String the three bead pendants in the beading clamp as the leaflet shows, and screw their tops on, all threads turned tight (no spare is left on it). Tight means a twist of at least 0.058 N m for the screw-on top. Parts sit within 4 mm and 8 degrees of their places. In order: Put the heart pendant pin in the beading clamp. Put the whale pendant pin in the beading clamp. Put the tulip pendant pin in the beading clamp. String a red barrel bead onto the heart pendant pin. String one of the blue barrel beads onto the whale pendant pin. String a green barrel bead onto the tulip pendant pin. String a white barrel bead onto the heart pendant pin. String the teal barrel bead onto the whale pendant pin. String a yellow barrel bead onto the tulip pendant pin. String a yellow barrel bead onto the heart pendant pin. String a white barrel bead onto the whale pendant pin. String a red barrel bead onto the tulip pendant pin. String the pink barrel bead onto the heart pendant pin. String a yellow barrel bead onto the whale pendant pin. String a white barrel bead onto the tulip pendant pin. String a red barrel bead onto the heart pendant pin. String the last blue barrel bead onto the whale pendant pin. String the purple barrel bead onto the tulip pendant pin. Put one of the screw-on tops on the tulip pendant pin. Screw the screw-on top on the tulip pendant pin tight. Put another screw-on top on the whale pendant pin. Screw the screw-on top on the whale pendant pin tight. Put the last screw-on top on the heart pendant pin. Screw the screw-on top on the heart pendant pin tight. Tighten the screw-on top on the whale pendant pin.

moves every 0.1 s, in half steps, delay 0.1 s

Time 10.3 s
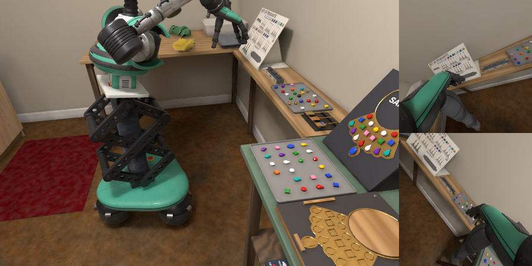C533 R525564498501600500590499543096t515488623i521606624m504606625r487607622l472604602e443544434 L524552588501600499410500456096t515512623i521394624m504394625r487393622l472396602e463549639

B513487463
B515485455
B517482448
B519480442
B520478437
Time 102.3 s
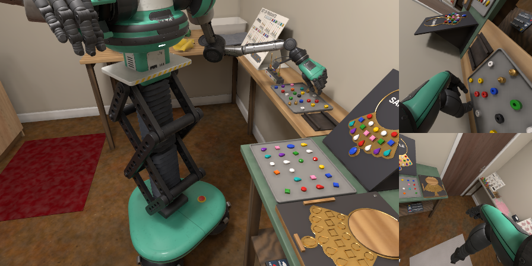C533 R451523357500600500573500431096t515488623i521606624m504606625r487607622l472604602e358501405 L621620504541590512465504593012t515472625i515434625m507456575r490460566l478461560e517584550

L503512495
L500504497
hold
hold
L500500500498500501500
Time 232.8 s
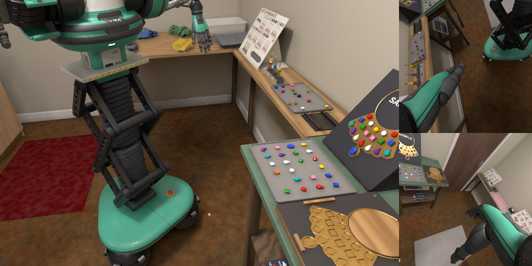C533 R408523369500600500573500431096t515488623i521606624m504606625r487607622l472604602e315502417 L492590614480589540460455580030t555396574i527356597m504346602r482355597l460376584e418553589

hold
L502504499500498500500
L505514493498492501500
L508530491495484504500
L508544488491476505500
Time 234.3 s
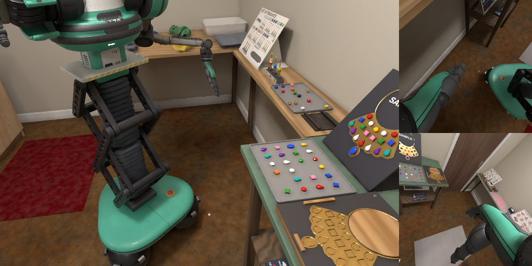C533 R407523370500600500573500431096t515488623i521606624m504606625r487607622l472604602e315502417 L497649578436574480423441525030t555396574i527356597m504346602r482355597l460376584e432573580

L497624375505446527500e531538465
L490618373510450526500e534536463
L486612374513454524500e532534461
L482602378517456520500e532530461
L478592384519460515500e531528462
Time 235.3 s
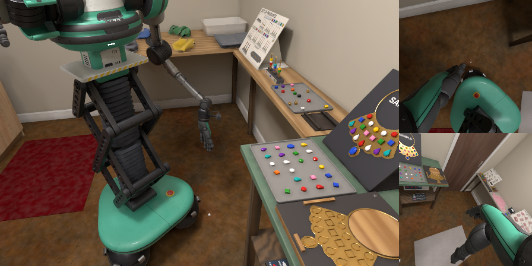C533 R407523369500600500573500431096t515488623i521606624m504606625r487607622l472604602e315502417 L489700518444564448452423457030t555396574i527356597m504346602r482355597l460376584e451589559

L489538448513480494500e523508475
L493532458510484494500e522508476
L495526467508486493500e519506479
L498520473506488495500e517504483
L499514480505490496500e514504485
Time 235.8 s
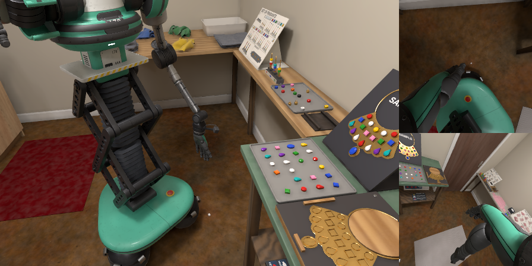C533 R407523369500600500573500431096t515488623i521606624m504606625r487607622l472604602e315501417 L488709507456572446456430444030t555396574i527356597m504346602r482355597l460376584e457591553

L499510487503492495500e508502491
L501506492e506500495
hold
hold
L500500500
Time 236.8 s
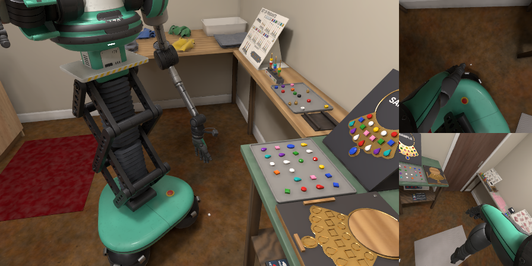C533 R407524369500600500573500431096t515488623i521606624m504606625r487607622l472604602e315502417 L488712504459573446456432441030t555396574i527356597m504346602r482355597l460376584e458591551

R502524499e503524500 L498522501e490526498
R500530500e501530502 L498530501e490532498
R500536500e503536503 L498536501e493540498
R502542499e503538503 L498542501501500502500e495542494
R503550500501500502500e502538506 L500550500e499546487
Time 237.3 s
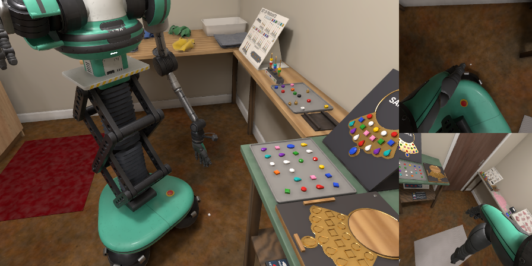C533 R407533369500600500573500431096t515488623i521606624m504606625r487607622l472604602e315510418 L487721505459573446456432441030t555396574i527356597m504346602r482355597l460376584e456600550

R500550500e502538506 L500550500e499546490
R500546500e502542506 L500546500e496544495
R500540500e502542506 L500540500e494542500
R500540500e504542505 L500540500e494542500
R500540500e504542505 L500540500e494542500
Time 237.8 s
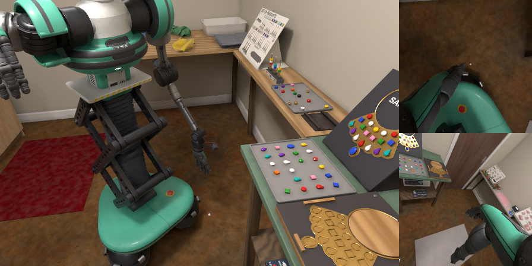C533 R408546369500600500572501431096t515488623i521606624m504606625r487607622l472604602e316521420 L487734505459573446457432441030t555396574i527356597m504346602r482355597l460376584e456613548

R502542499e504542505 L500542500e496542498
R502542499e504542505 L498544501e497542497
R500540500e504542505 L500540500e497542500
R500542500e505544506 L500540500e497542500
R500542500e507544505 L498540501e496542498
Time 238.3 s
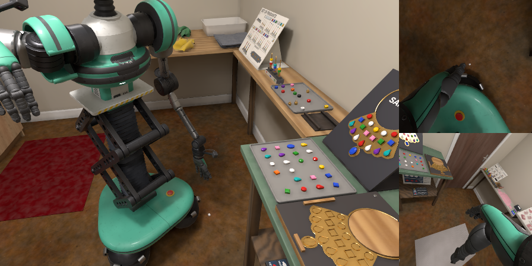C533 R408558369500600500572500431096t515488623i521606624m504606625r487607622l472604602e317533421 L487745505459573446457432441030t555396574i527356597m504346602r482355597l460376584e455624547

R500540500e507544505 L500540500e496542498
R500538500e507544505 L500538500e496542501
R500542500e507546505 L498542501e496544498
R500542500e508548503 L498542501e496542498
R502540499e508548503 L499540498e497542500
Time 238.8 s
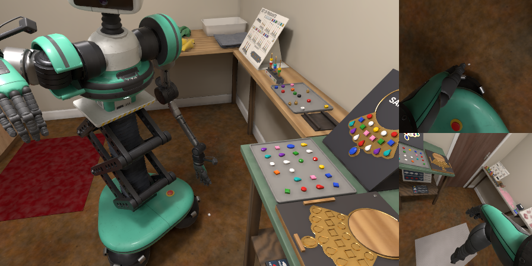C533 R408569369500600500572501431096t515488623i521606624m504606625r487607622l472604602e319546423 L487757506459573446457432441030t555396574i527356597m504346602r482355597l460376584e454636547

R502540499e508548503 L500540500501498502500e496542498
R500540500501500502500e508550503 L500540500e496542498
R501542502e508552503 L500540500500500500500e496542498
R500540500e508552503 L498538501e494542500
R500538500e510552505 L500540500e494542500
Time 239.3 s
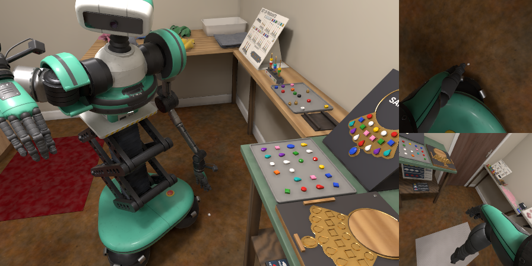C533 R408580369499600501572501431096t515488623i521606624m504606625r487607622l472604602e321559424 L487768506458574447457432440030t555396574i527356597m504346602r482355597l460376584e453647547

R500538500e510556505 L500540500e494544500
R500542500e511560504 L500542500e494544500
R500542500e511562504 L500542500e495544497
R500540500e510560502 L502540499e495544497
R498540501e510560502 L502540499e495542497
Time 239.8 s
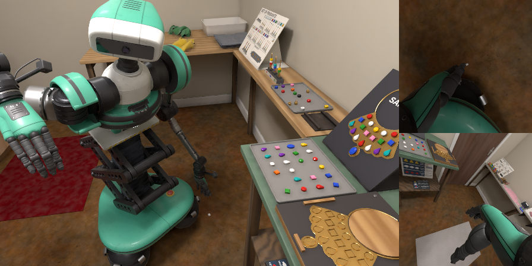C533 R408591369499600501572501431096t515488623i521606624m504606625r487607622l472604602e324575425 L487779506458574447457432440030t555396574i527356597m504346602r482355597l460376584e452659546

R498538501e510562502 L502540499e495542497
R498538501e511564501 L502540499499500498500e493542495
R498536501500500500500e511564498 L502536499e490542495
R498530501e513562497 L503530497e487538498
R498522501e512552495 L503524497e487532498
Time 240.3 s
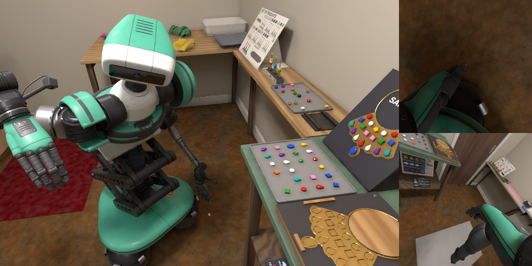C533 R407601369499600500572500431096t515488623i521606624m504606625r487607622l472604602e327592425 L487789505459574446457432441030t555396574i527356597m504346602r482355597l460376584e449671545

R498514501502500499500e506536495 L503516497499500498500e490522495
R498506501500500497500e502520496 L505506496e493510492
R497500503e497508497 L502502496
L500502500
hold
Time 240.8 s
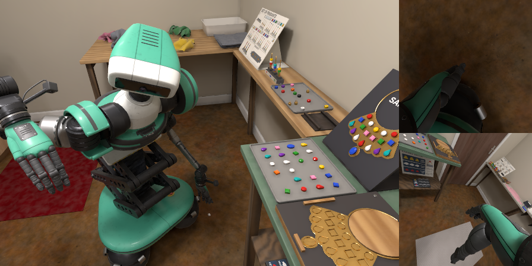C533 R407602370501600500572499431096t515488623i521606624m504606625r487607622l472604602e328598424 L488791504459573446456432441030t555396574i527356597m504346602r482355597l460376584e448674544

hold
hold
Lt501500500i500500499
Lt504503502i502499499m500500499
Lt507507505i505498497m501498498r498499499l498499499
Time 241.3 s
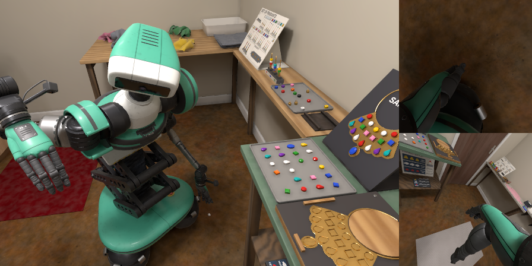C533 R407603370501600500572500431096t515488623i521606624m504606625r487607622l472604602e328598424 L488791504459574446456432441030t556397575i527356597m504347602r482355597l460376584e448674544

Lt507510508i507498497m501497496r496498497l495500498
Lt509511508m501497496r495497496l492500498
Lt508508505i503498497l493500498
Lt505506504l495500499
Lt502504503
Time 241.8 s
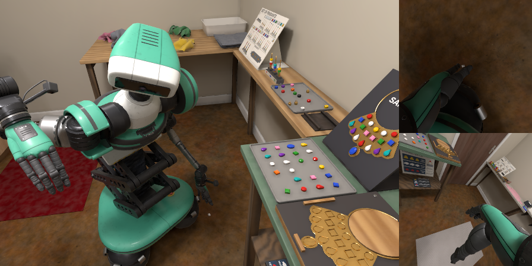C533 R407603369501600500572500431096t515488623i521606624m504606625r487607622l472604602e328598424 L488791504459574446456432441044t568410584i534355595m505346601r477352593l451376582e448674544

Lt501503503
L497508500503504503500t501502501
L496524501507512508500e536514505
L494536502509518511500e559520507
L494540505510522512500e565522499
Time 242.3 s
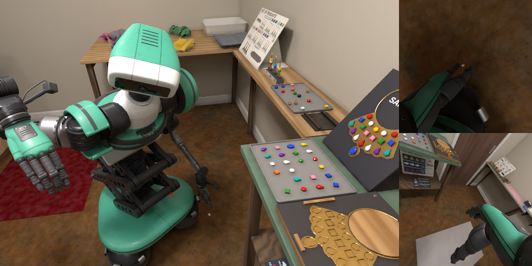C533 R407603369501600500572500431096t515488623i521606624m504606625r487607622l472604602e328598424 L487796505452573452455432442048t569413587i534354594m505346601r477352593l450376582e455676545

L494540505513522512500e561522484
L494542508513522512500
L495540507513522512500
L494534502510520512500
L496524501507516508500e539514474
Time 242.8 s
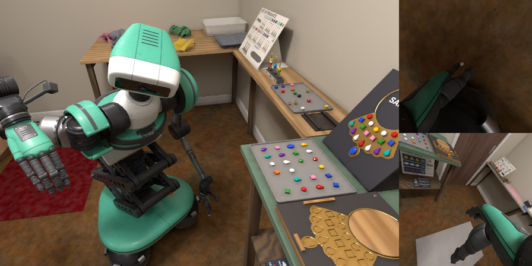C533 R407603369501600500572500431096t515488623i521606624m504606625r487607622l472604602e328598424 L485806507436571471451433444048t569413587i534354594m505346601r477352593l450376582e469683537

L497512503505508503500e527504492
Le513500499
L500500500
hold
hold
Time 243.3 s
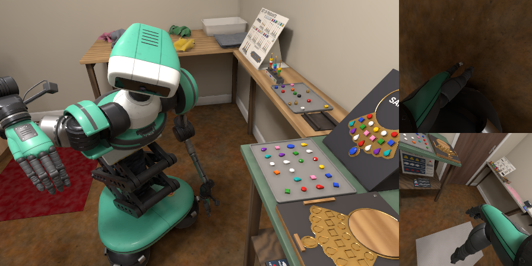C533 R407603369501600500572500431096t515488623i521606624m504606625r487607622l472604602e328598424 L484808507434571475450434444048t569413587i534354594m505346601r477352593l450376582e472683535

L500500500
hold
hold
L502502499
L503506497500498500500
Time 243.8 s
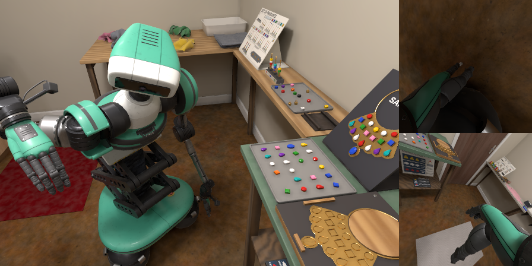C533 R407603369501600500572500431096t515488623i521606624m504606625r487607622l472604602e328598424 L485808507434571475450434444048t569413587i534354594m505346601r477352593l450376582e473683535

L505506496502496499500
L505506496502494499500
L506508495502494499500
L506508495503494500500
L506506495
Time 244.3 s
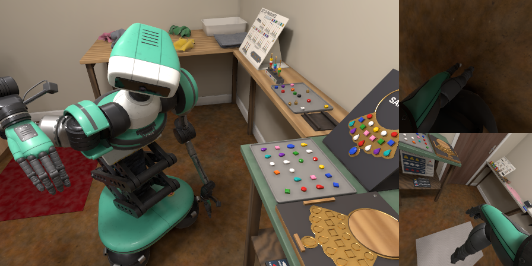C533 R407603369501600500572500431096t515488623i521606624m504606625r487607622l472604602e328598424 L486810506435571473453435441048t569413587i534354594m505346601r477352593l450376582e474684532

L507506496502496499500
L506508498502494499500
L503508497
L505508496500496500500
L503510497
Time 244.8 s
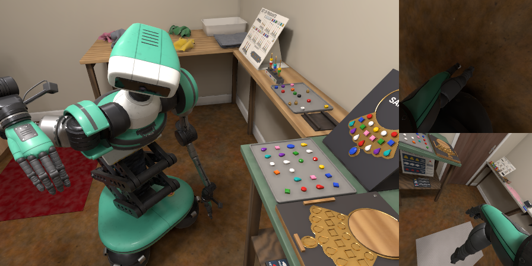C533 R407603369501600500572500431096t515488623i521606624m504606625r487607622l472604602e328598424 L488812505437572471455435438048t569413587i534354594m505346601r477352593l450376582e476685528

L502510499
L500508500
L498506501
L500506500
L500506500
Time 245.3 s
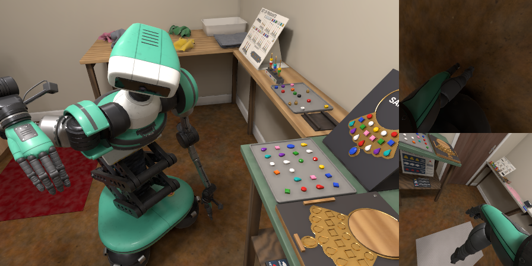C533 R407603369501600500572500431096t515488623i521606624m504606625r487607622l472604602e328598424 L488815505437572471456435438048t569413587i534354594m505346601r477352593l450376582e478686525

L500506500
L500506500
L500506500
L498506501
L500506500
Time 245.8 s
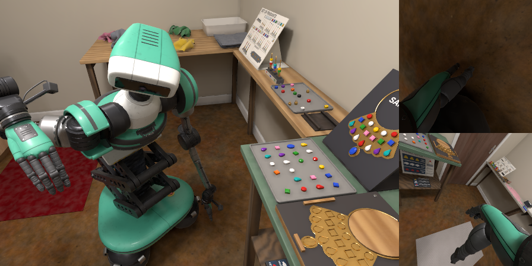C533 R407603369501600500572500431096t515488623i521606624m504606625r487607622l472604602e328598424 L487816505437572471456435438048t569413587i534354594m505346601r477352593l450376582e480687521

L502506499
L500506500
L499506498
L500506500
L500506500
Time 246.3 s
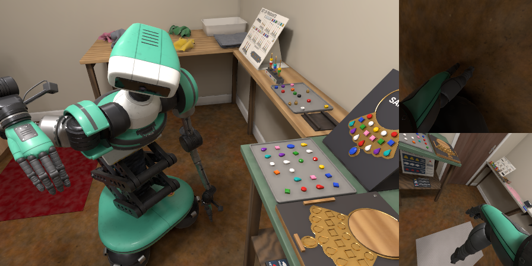C533 R407603369501600500572500431096t515488623i521606624m504606625r487607622l472604602e328598424 L487818504437572470456435438048t569413587i534354594m505346601r477352593l450376582e483687517

L500508500
L498498501m502496495
Lm504496494
Lm504496494
Lm502496493
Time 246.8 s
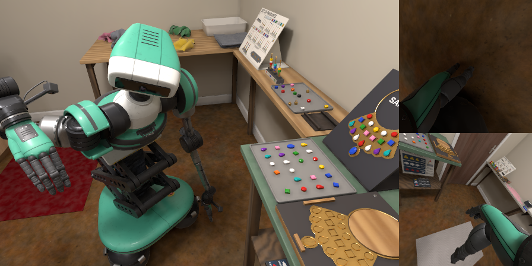C533 R407603370501600500572500431096t515488623i521606624m504606625r487607622l472604602e328598424 L487818504437572471455436437049t569413587i534354594m505344599r477352593l450376582e483687517

hold
hold
Lm502496492
hold
Lm501496492
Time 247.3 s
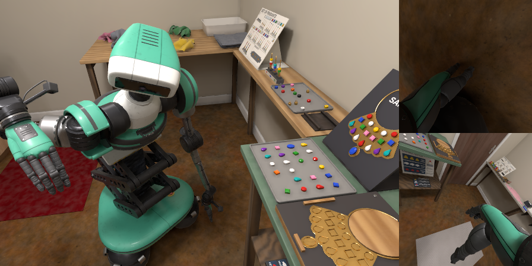C533 R407603369501600500572500431096t515488623i521606624m504606625r487607622l472604602e328598424 L487818504437572471456435438050t569413587i534354594m507342596r477352593l450376582e483687517

Li500499498
Lm500497494
Li500499499m500497494
hold
Lm499500500
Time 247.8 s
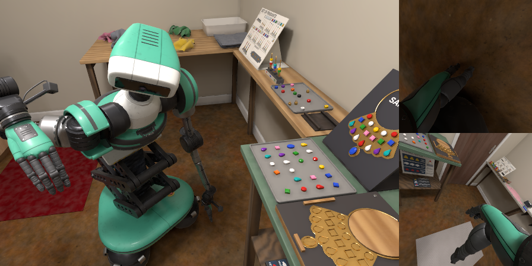C533 R407603369501600500572500431096t515488623i521606624m504606625r487607622l472604602e328598424 L487818504437572471456435438050t569413587i534354594m507340594r477352593l450376582e483687517

Lm499502502
Lm499502503
Lm500499499
hold
Lm500499498
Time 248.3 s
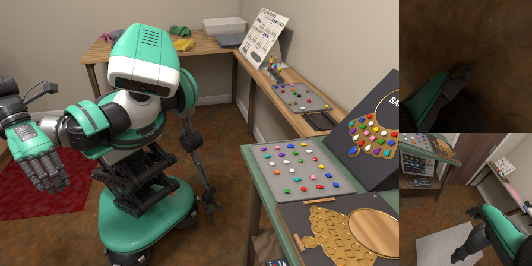C533 R407603369501600500572500431096t515488623i521606624m504606625r487607622l472604602e328598424 L487818504437572471456435438050t569413587i534354593m506342596r477352593l450376582e483687517

Lt499497498i499500500
Lt497493495i496500501m500501502r501501501l501500500
Lt492488491i494500501m499503504r503502503l504500501
Lt491489491i494500500r504502503l507501502
Lt491491494i497500500m499504505r504502503l508501503
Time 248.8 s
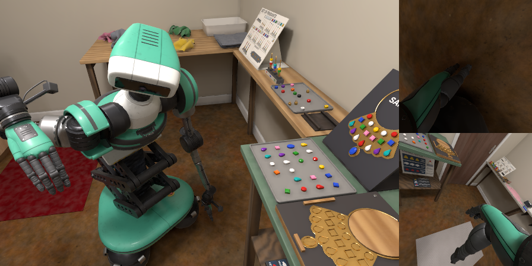C533 R407603369501600500572500431096t515488623i521606624m504606625r487607622l472604602e328598424 L487818504437572471456435438038t563402579i530354594m504344598r480354595l454377583e483687517

Lt493495497i497501501
Lt495497499i497500500m501503503
Lm502502503
Lt499499499i497499498m503502502
Lm503502503
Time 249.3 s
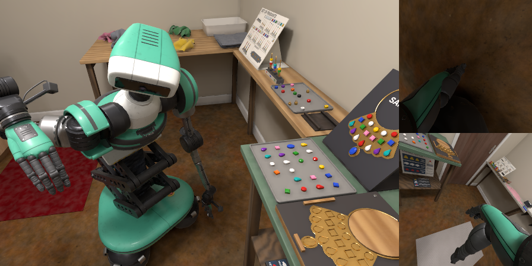C533 R407603369501600500572500431096t515488623i521606624m504606625r487607622l472604602e328598424 L488818504437572471455436438030t556397575i528358599m503346601r482355597l460377585e483687517

Li497498497m503500500
Lm504502502
Li497497495m504500500
Li497497495m504501501
Li497496494m505502502
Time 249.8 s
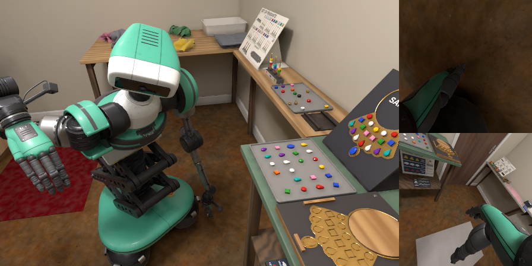C533 R407603369501600500572500431096t515488623i521606624m504606625r487607622l472604602e328598424 L487818504437572471455436438029t555396575i527359600m503346601r482355597l460377585e483687517

L500500500500500500500i497495492m505502501
Li497495491m505503502
Li497494490
L500498500i497495490m506502502
Li497497493m506501501
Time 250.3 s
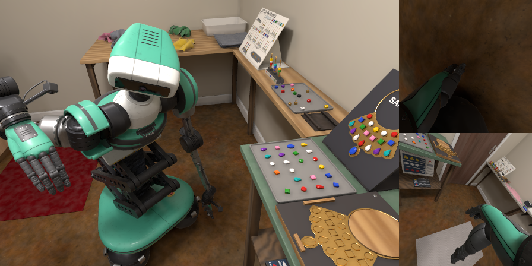C533 R407603369501600500572500431096t515488623i521606624m504606625r487607622l472604602e328598424 L488818504437572471455436438031t555396575i528353591m503347602r482355597l460377585e482687517

Li496499498m506500501
Li500502505
Li502504508m504501501
Li502504508m503501501
hold
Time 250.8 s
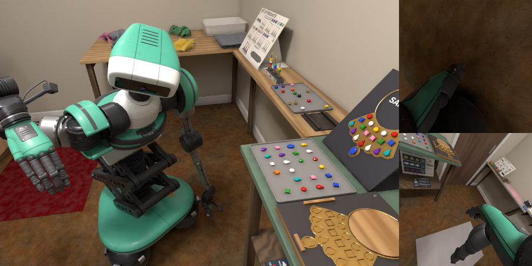C533 R407603369501600500572500431096t515488623i521606624m504606625r487607622l472604602e328598424 L487818505437572471456436437030t555396575i526355595m506348603r482355597l460377585e482687517

Lm502500501
Lm502501501
Lm502500500
hold
Lm502499499
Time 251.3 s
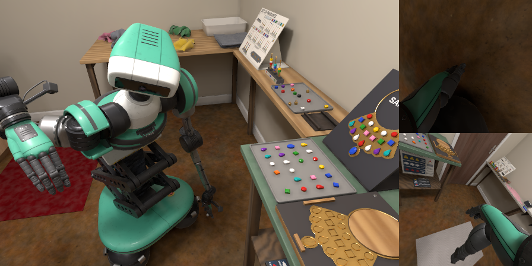C533 R407603369501600500572500431096t515488623i521606624m504606625r487607622l472604602e328598424 L487818505437572472455437437029t555396575i526356597m505348603r482355597l460377585e482687517

hold
L500498497
L500494497m501499499
L500492500
L498492501m498500499
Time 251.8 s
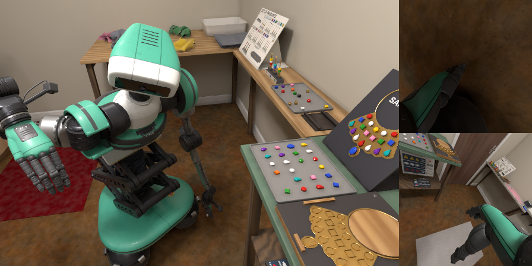C533 R407603369501600500572500431096t515488623i521606624m504606625r487607622l472604602e328598424 L487817504437572471455436437030t555396575i526356597m507347602r482355597l460377585e481687520

L500492500m498500500
L500490500
L498488501
L500488500
L500488500
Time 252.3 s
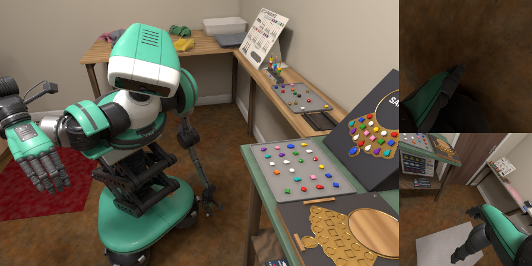C533 R407603369501600500572500431096t515488623i521606624m504606625r487607622l472604602e328598424 L487815505437572471455436438030t555396575i526356597m505347602r482355597l460377585e478686525

L500488500
hold
hold
hold
hold
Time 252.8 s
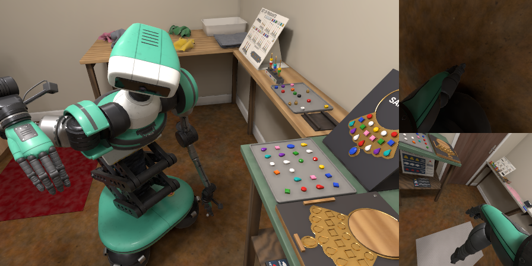C533 R407603369501600500572500431096t515488623i521606624m504606625r487607622l472604602e328598424 L488813505437572471455436438030t555396575i526356597m505347602r482355597l460377585e476686527

hold
L497490500
L496480501
L494476502
L496476501
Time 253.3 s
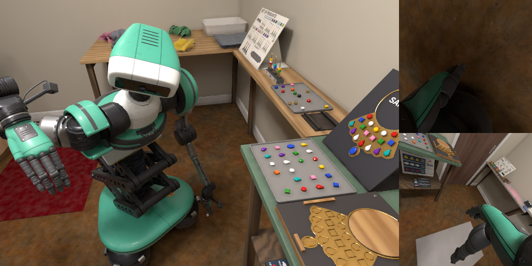C533 R407603369501600500572500431096t515488623i521606624m504606625r487607622l472604602e328598424 L487810505437572471455436438030t555396575i526356597m505347602r482355597l460377585e474685531

L497478503
L497480503
L497486500
hold
hold
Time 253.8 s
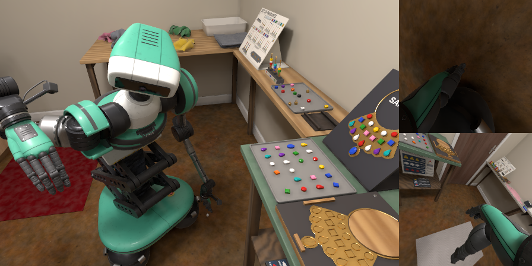C533 R407603369501600500572500431096t515488623i521606624m504606625r487607622l472604602e328598424 L486806505437572471455436438030t555396575i526356597m505347602r482355597l460377585e471683536

hold
hold
hold
hold
Lt501500500i501500499
